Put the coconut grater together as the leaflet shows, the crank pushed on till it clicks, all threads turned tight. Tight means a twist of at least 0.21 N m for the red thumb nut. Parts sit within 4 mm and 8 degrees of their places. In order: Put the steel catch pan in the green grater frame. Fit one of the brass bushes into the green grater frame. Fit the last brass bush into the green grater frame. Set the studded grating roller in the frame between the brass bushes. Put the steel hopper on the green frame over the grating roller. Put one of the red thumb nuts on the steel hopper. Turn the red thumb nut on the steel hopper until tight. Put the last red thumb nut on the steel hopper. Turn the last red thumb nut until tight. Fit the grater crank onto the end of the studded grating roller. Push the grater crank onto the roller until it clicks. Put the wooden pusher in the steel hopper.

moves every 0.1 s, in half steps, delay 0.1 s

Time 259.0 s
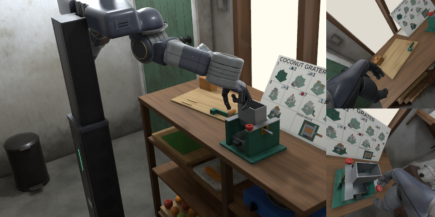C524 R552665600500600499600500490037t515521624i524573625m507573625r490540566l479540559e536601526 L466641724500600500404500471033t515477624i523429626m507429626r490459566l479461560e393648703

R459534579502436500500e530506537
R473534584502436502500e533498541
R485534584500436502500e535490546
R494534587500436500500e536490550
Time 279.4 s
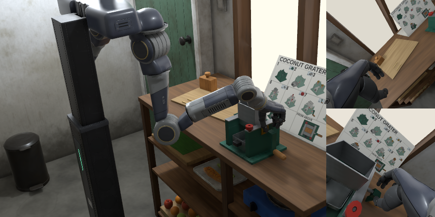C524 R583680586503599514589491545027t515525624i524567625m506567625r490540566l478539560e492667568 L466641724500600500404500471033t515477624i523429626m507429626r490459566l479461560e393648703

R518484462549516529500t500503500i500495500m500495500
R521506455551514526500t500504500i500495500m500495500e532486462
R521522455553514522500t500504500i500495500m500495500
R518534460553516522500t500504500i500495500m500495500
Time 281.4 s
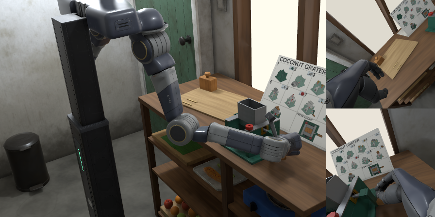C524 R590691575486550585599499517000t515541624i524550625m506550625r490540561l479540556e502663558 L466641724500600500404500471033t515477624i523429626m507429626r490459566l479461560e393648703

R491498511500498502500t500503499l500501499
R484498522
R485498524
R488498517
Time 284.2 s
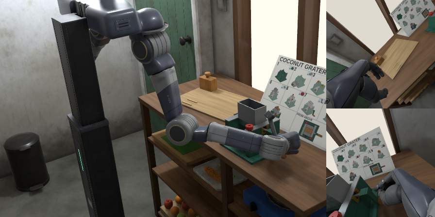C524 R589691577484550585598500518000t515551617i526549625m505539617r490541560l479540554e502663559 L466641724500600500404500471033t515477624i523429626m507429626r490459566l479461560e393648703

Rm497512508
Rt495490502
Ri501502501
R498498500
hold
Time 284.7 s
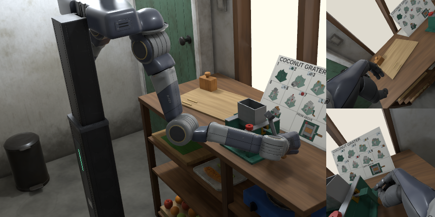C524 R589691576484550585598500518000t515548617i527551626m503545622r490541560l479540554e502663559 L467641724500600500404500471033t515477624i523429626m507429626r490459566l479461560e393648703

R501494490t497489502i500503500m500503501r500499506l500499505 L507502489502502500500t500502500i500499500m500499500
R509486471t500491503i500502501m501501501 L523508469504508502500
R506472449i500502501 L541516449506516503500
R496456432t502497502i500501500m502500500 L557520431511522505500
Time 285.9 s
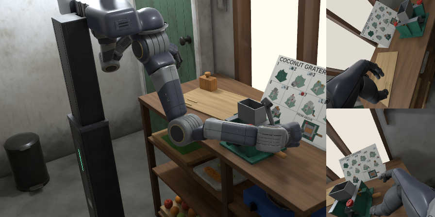C524 R579665546485551585598500518087t514496624i525598626m506598626r490540566l479539559e504656545 L497653688497598521401495509036t515479624i524428626m507428626r490459566l479461560e426647722

L562524421512524499500e610490494
Rm501501500 L562526421512524499500
L562524423512524499500
L560524423512526497500
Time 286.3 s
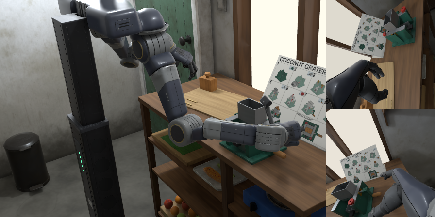C524 R578664544484550585598500518096t515488623i524606624m506606626r490540566l479539559e505656544 L514659669501595532405491528036t515479624i524428626m507428626r490459566l479461560e457644720

L560524421512526497500
L560524423512524497500e580478461
L560526423512524497500e574476458
L560526423511526495500e565480452
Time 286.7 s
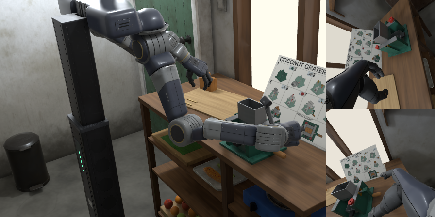C524 R578664544484550585598500518096t515488623i524606624m507607626r490540566l479539559e504656544 L528665652509591541411489545036t515479624i524428626m507428626r490459566l479461560e475640710

L555524419511526495500e560482447
L549524416511524495500e556482441
L541524413509524493500e549482438
L530524408509526493500e543484435
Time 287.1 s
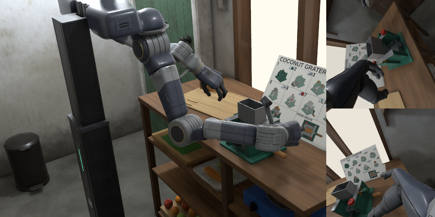C524 R578664544484550585598500518096t515488623i524606624m507607626r490540566l479539559e504656544 L540670636519587546419487558036t515479624i524428626m507428626r490459566l479461560e485636701

L520524405509526493500e536486430
L513524402509524493500e530488424
L507528403509524491500e524490423
L504534407509526491500e516492426
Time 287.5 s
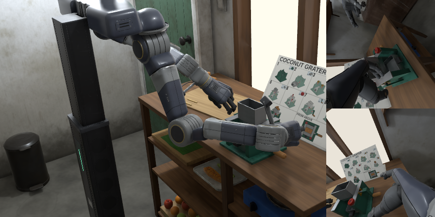C524 R578664544484550585598500518096t515488623i524606624m507607626r490540566l479539559e504656544 L546676612534581549432485572036t515479624i524428626m507428626r490459566l479461560e495632680

L501552421509526491500e505502437
L500574446509524491500e493514455
L497580470507522493500e487520475
L495568491503518494500e487520493
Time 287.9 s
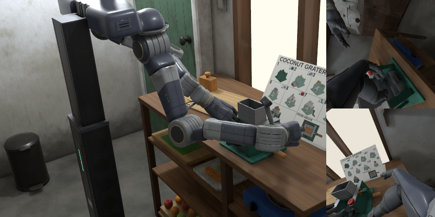C524 R578664544484550585598500518096t515488623i524606624m507607626r490540566l479539559e504656544 L548689596548574547445483582036t515479624i524428626m507428626r490459566l479461560e495634669

L496546502502510496500
hold
L498502502500502500500
hold
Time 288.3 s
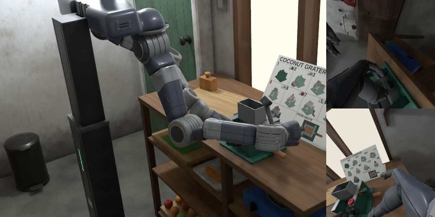C524 R578664544484550585598500518096t515488623i524606624m507607626r490540566l479539559e504656544 L547697595552572545450483585036t515479624i524428626m507428626r490459566l479461560e493636669

hold
hold
hold
L496498504
hold
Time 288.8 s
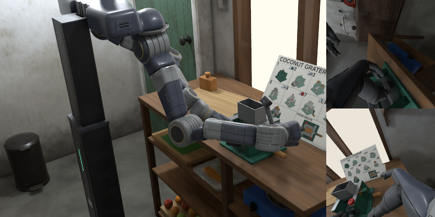C524 R578664544484550585598500518096t515488623i524606624m507607626r490540566l479539559e504656544 L548697595553572545451483585036t515479624i524428626m507428626r490459566l479461560e494636670

hold
hold
L503510506
L511522513
L516528516
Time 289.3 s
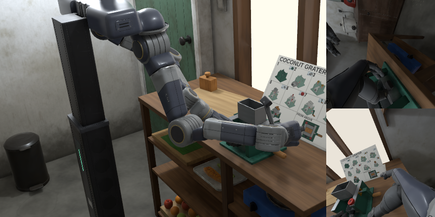C524 R578664544484550585598500518096t515488623i524606624m507607626r490540566l479539559e504656544 L548698596553572545451483585036t515479624i524428626m507428626r490459566l479461560e493637670

L518528518
L514522517
L509514511
L505506506
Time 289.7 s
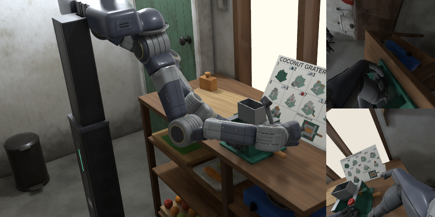C524 R578664544484550585598500518096t515488623i524606624m507607626r490540566l479539559e504656544 L552705600553572545451482585036t515479624i524428626m507428626r490459566l479461560e492638671

hold
hold
Lt500496500i500505500m500505500
Lt500489500m500506500
Lt500490500i500506500m500506500
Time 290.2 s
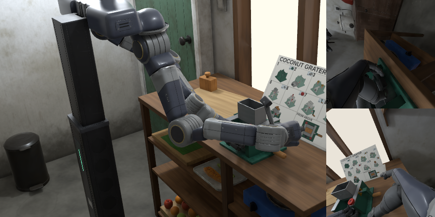C524 R578664544484550585598500518096t515488623i524606624m507607626r490540566l479539559e504656544 L553705600553572545451483585032t515477624i524431626m507430626r490459566l479461560e492638671

Lt500499500i500503500m500506500
Lt500499499i500504499m500502499
Lt501493498i499505498m500504498r500500498l500500498
L496500502t501487497i499506498m499504497r500500497
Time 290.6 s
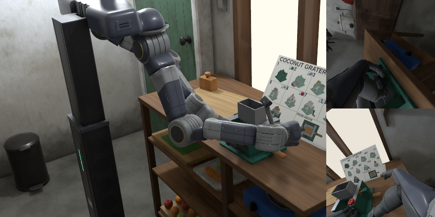C524 R578664544484550585598500518096t515488623i524606624m507607626r490540566l479539559e504656544 L553705600553572545451483585027t515475625i524433626m507434626r490459566l479461560e492638671

Ll501500497
L498498500m500505498r500500497
L500498500i500506499r500500497l501500498
L504498498m500505499l500500498
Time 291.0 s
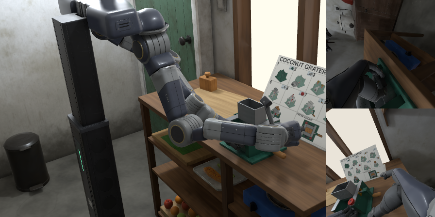C524 R578664544484550585598500518096t515488623i524606624m507607626r490540566l479539559e504656544 L553705600553572545451483585025t515473624i523433625m506434625r490459562l479461557e492638671

Lr500500497l500500498
hold
Lr500500497l500499498
hold
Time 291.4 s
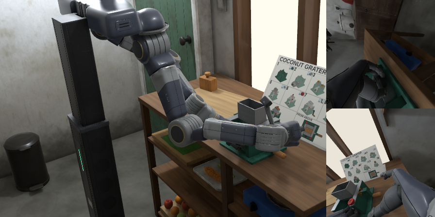C524 R578664544484550585598500518096t515488623i524606624m507607626r490540566l479539559e504656544 L554705600553572545451483585025t515473624i524433625m506435625r490460560l479461554e492638670

hold
Lr500499498l500499498
Lt501494499i499503499m500502499r500499499l500500499
Lt501500500i500501500m500501500r500500501l500500501
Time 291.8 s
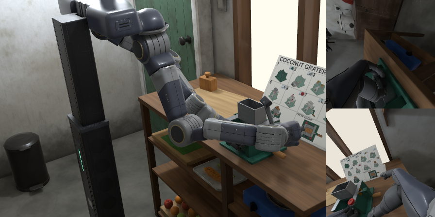C524 R578664544484550585598500518096t515488623i524606624m507607626r490540566l479539559e504656544 L554705600553572545451483585025t515473624i524433625m506435625r490459557l479459552e492638670

Lt500502500i500498500m500498500
Lt500503500i500497500m500497500
Lt500503500i500496500m500496500
Lt500504500i500496500m500495500r500500502l500500501
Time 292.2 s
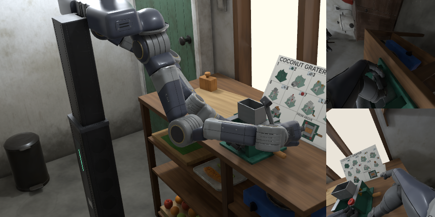C524 R578664544484550585598500518096t515488623i524606624m507607626r490540566l479539559e504656544 L554705600553572545451483585030t515476624i524431625m506432625r491459559l478459553e492638670

Lt500502500r500501504l500501504
Lm500497500
Lm500497500r500500504l501501504
Lm500497500r499499503
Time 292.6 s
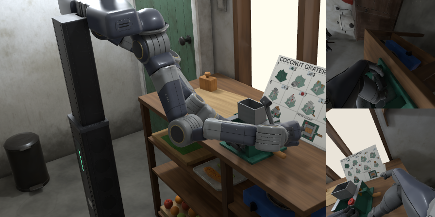C524 R578664544484550585598500518096t515488623i524606624m507607626r490540566l479539559e504656544 L553705600553572545451483585036t515479624i524427626m507430625r491460562l478460557e492638670

Lr500500502l500500502
Lm499496501r500500502l500500501
hold
hold
L496490496m500496501
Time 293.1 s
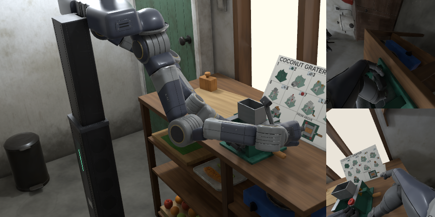C524 R578664544484550585598500518096t515488623i524606624m507607626r490540566l479539559e504656544 L553705600553572545451483585036t515479624i524427626m506429625r490460566l479461559e492638671

L491482491
L482472486m500496500
L476468481
R496498500 L476470483m500501500e507488491
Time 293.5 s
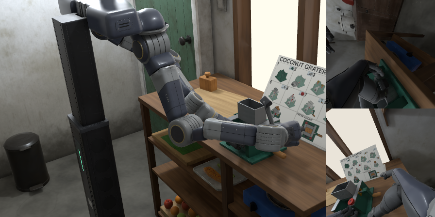C524 R578664544484550585598500518096t515488623i524606624m507607626r490540566l479539559e504656544 L551701597553572545451483585038t515479624i524427626m506425626r490460566l479461559e493637670

L480472486m500503500e507488493
L487462493e510486499
L494444501
L495420511
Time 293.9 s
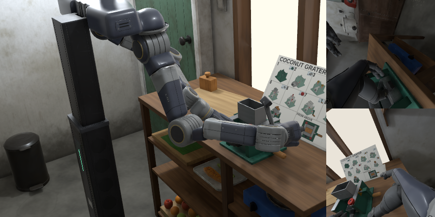C524 R578664544484550585598500518096t515488623i524606624m507607626r490540566l479539559e504656544 L548695595553572545451483585037t515479624i524427626m506427626r490460566l479461559e494635669

L488406519500498500500t500504500i500496500m500497500
L479412543496488502500t500512500i500488500m500488500e512478537
L467430566495478507500t500513500i500488500m500488500e503488548
L459458585493472509500t500509500e488506558
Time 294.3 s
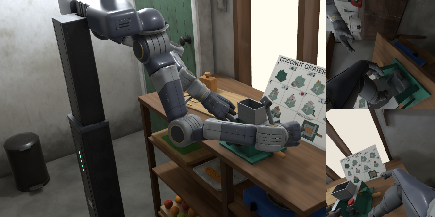C524 R578664544484550585598500518096t515488623i524606624m507607626r490540566l479539559e504656544 L545676600551573546448484584045t515483625i524423626m506423626r490460566l479461559e497630676

L456484595491468509500e475520563
L459500599489466509500e463528567
L463506603489466507500e455528569
L472510606489466507500e449526570
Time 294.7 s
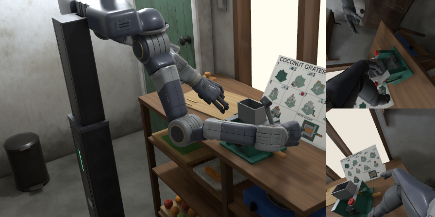C524 R578664544484550585598500518096t515488623i524606624m507607626r490540566l479539559e504656544 L535671623533581550429486569062t515492625i524415626m506415626r490460566l479461559e489636695

L480510607489466507500
L490508608489468507500
L498508609489468505500
L504508610488468503500e436508555
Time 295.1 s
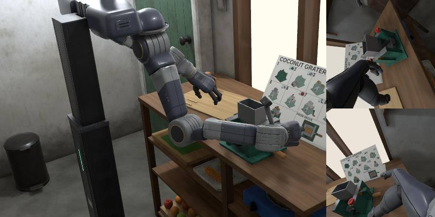C524 R578664544484550585598500518096t515488623i524606624m507607626r490540566l479539559e504656544 L532673647516586548415488551062t515492625i524415626m506415626r490460566l479461559e474641710

L510508610488468503500e437504551
L512506609486468504500e436506541
L510506608486468502500e438506535
L510506610488468499500e441504529
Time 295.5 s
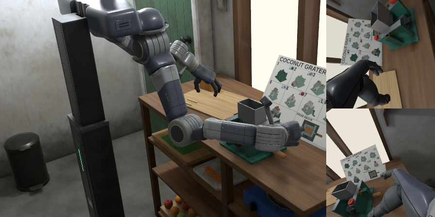C524 R578664544484550585598500518096t515488623i524606624m507607626r490540566l479539559e504656544 L533675668504591542406489532062t515492625i524415626m506415626r490460566l479461559e463642718

L510508610488466499500e444504522
L510508610486468500500e449504516
L510508610486468498500e455502513
L510506610487468495500e463500510
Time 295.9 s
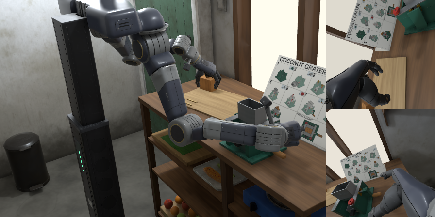C524 R578664544484550585598500518096t515488623i524606624m507607626r490540566l479539559e504656544 L536677695494595530401492506062t515492625i524415626m506415626r490460566l479461559e448643724

L508506610489468495500e471500509
L508506610487468495500e477498509
L508506612487468495500e485496506
L508508610489468493500e491496505
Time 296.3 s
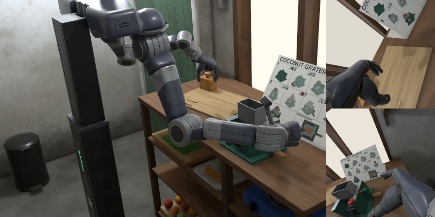C524 R578664544484550585598500518096t515488623i524606624m507607626r490540566l479539559e505656544 L538679719491598518402494482062t515492625i524415626m506415626r490460566l479461559e442642726

L508508608489468491500e495494507
L508506610489468491500e501490508
L508506610491468491500e509488509
L508508608491468491500e513488509
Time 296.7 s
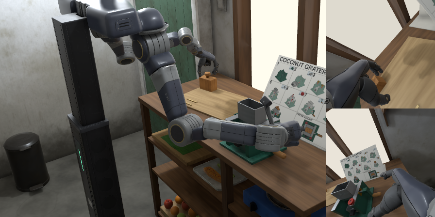C524 R578664544484550585598500518096t515488623i524606624m507607626r490540566l479539559e505656544 L540681740493599509408496461062t515492625i524415626m506415626r490460566l479461559e442641727

L506506606493470491500e517486508
L506506588493474491500e517484508
L504504568495480492500
L500502536499488494500
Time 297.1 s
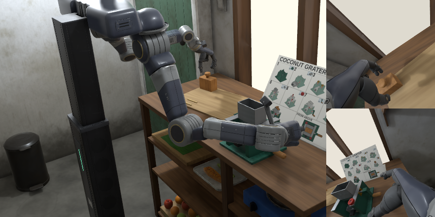C524 R578664544484550585598500518096t515488623i524606624m507607626r490540566l479539559e504656544 L543683764499600500420499440062t515492625i524415626m506415626r490460566l479461559e446637730

L499498510
L498498498500500500500
L498498498
hold
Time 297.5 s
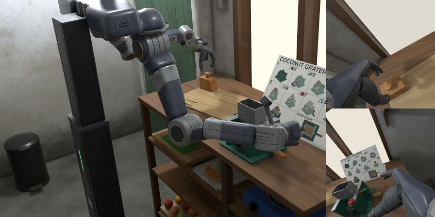C524 R578664544484550585598500518096t515488623i524606624m507607626r490540566l479539559e504656544 L543683767500600499422500437062t515492625i524415626m506415626r490460566l479461559e446637730

hold
hold
L498500498
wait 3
L498518498
L496536498502500500500
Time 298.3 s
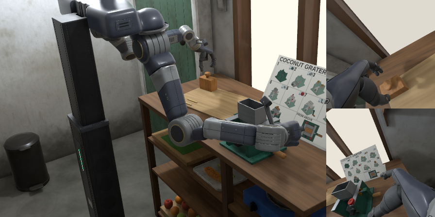C524 R578664544484550585598500518096t515488623i524606624m507607626r490540566l479539559e504656544 L543684767500600500422500437062t515492625i524415626m506415626r490460566l479461559e447638729

L496548500
L498550500
L498540500
L498526500
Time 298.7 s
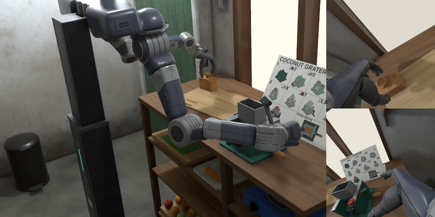C524 R578664544484550585598500518096t515488623i524606624m507607626r490540566l479539559e504656544 L543694767500600500422500437062t515492625i524415626m506415626r490460566l479461559e447641726

L498512500
hold
hold
Lt500496500i500504500m500504500
Lt500488500i500512500m500512500
